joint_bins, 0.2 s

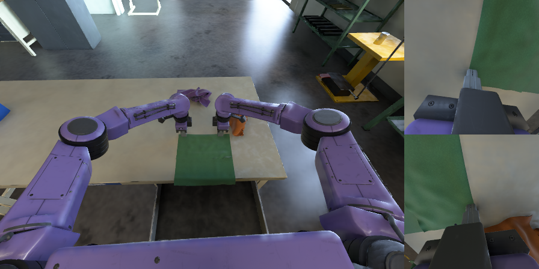R joints 86 22 70 69 -62 -82 -17, 583 -122 834, 0 0 -100, 100 -5 0, 0. L joints 85 12 70 60 -59 -83 -21, 591 66 834, 0 0 -100, -100 5 0, 0. Torso joints 770. Base. Head -3 54. Camera 120 -4 1477, 58 -3 -81, -5 -100 0

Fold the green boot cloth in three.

128 128 128 128 128 128 128 12 128 128 128 128 128 128 128 13 128 128 128 128 128 128
